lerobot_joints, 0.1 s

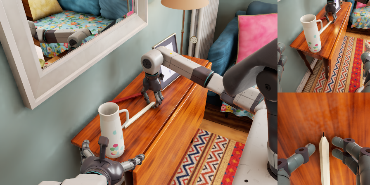R joints 56 50 -18 66 -129 101 3, 647 -518 18, 0 0 -100, -99 17 0, 28, tips 0 -24 146, 12 22 147, -12 22 147. L joints 62 48 -36 130 -101 59 -98, 486 3 281, 36 -80 -48, -93 -35 -11, 126, tips 0 75 145, 12 -74 147, -12 -74 147. Torso joints 132. Camera 184 349 809, 42 -68 -60, -86 -50 -3
{"right_j1.pos": 56.3, "right_j2.pos": 50.1, "right_j3.pos": -18.5, "right_j4.pos": 66.4, "right_j5.pos": -129.0, "right_j6.pos": 100.8, "right_j7.pos": 2.7, "right_grip.pos": 23, "right_thumb_x.pos": 0.0, "right_thumb_y.pos": -23.5, "right_thumb_z.pos": 145.7, "right_index_x.pos": 11.5, "right_index_y.pos": 22.0, "right_index_z.pos": 146.7, "right_middle_x.pos": -11.5, "right_middle_y.pos": 22.0, "right_middle_z.pos": 146.7, "left_j1.pos": 62.0, "left_j2.pos": 48.1, "left_j3.pos": -35.5, "left_j4.pos": 130.4, "left_j5.pos": -101.0, "left_j6.pos": 59.4, "left_j7.pos": -98.1, "left_grip.pos": 100, "left_thumb_x.pos": 0.0, "left_thumb_y.pos": 75.2, "left_thumb_z.pos": 145.4, "left_index_x.pos": 11.5, "left_index_y.pos": -74.1, "left_index_z.pos": 146.5, "left_middle_x.pos": -11.5, "left_middle_y.pos": -74.1, "left_middle_z.pos": 146.5, "t1.pos": 132.2}

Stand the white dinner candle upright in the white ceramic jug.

{"right_j1.pos": 56.1, "right_j2.pos": 50.2, "right_j3.pos": -18.4, "right_j4.pos": 66.4, "right_j5.pos": -128.9, "right_j6.pos": 100.6, "right_j7.pos": 2.6, "right_grip.pos": 14, "right_thumb_x.pos": 0.0, "right_thumb_y.pos": -18.0, "right_thumb_z.pos": 145.7, "right_index_x.pos": 11.5, "right_index_y.pos": 17.3, "right_index_z.pos": 146.7, "right_middle_x.pos": -11.5, "right_middle_y.pos": 17.3, "right_middle_z.pos": 146.7, "left_j1.pos": 62.0, "left_j2.pos": 48.1, "left_j3.pos": -35.6, "left_j4.pos": 130.3, "left_j5.pos": -101.0, "left_j6.pos": 59.4, "left_j7.pos": -98.2, "left_grip.pos": 100, "left_thumb_x.pos": 0.0, "left_thumb_y.pos": 75.2, "left_thumb_z.pos": 145.4, "left_index_x.pos": 11.5, "left_index_y.pos": -74.1, "left_index_z.pos": 146.5, "left_middle_x.pos": -11.5, "left_middle_y.pos": -74.1, "left_middle_z.pos": 146.5, "t1.pos": 132.1}
